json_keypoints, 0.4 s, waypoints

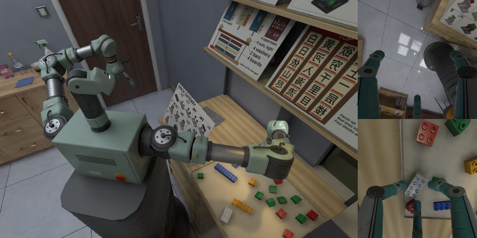R 281 -657 48, 0 0 -100, -18 98 0, 52, tips 0 -34 147, 29 17 146, -29 17 146. L 483 180 336, 0 0 -100, 0 -100 0, 142, tips 0 82 147, 71 -41 147, -71 -41 147. Base. Camera -359 -390 944, 69 20 -70, 20 -98 -8
{"right": {"points": [280.8, -656.8, 168.0, 287.5, -692.1, 48.0, 274.4, -621.4, 48.0], "thumb": [0.0, -34.1, 146.7], "index": [29.0, 17.0, 146.3], "middle": [-29.4, 17.1, 146.5]}, "left": {"points": [482.9, 180.3, 456.4, 482.7, 99.4, 336.3, 482.7, 261.5, 336.5], "thumb": [0.0, 82.0, 146.6], "index": [71.1, -41.1, 146.5], "middle": [-71.1, -41.1, 146.5]}, "base": [0.0, 0.0, 0.000]}

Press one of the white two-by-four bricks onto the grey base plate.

{"right": {"points": [280.4, -655.0, 152.5, 287.1, -690.3, 32.4, 274.0, -619.4, 32.5], "thumb": [0.0, -34.2, 146.2], "index": [29.9, 17.3, 146.5], "middle": [-29.1, 16.5, 146.5]}, "left": {"points": [483.1, 180.4, 456.3, 482.9, 99.3, 336.3, 482.9, 261.4, 336.3]}, "base": [0.1, 0.1, 0.000]}
